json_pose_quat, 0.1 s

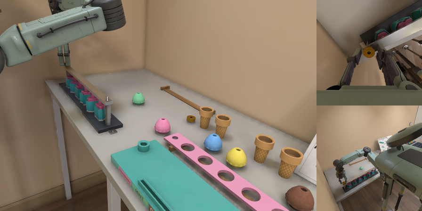R 514 357 124, 0 0 -100, -48 -88 0, 41. Base. Camera 265 -695 370, 55 73 -41, 81 -58 6
{"arm": {"position": [0.514, 0.357, 0.124], "rotation": [0.001, -0.969, 0.249, -0.001], "gripper": 0.041}, "base": [0.000, 0.000, 0.000]}

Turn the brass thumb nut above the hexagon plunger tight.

{"arm": {"position": [0.513, 0.358, 0.124], "rotation": [0.001, -1.000, 0.016, -0.001]}}
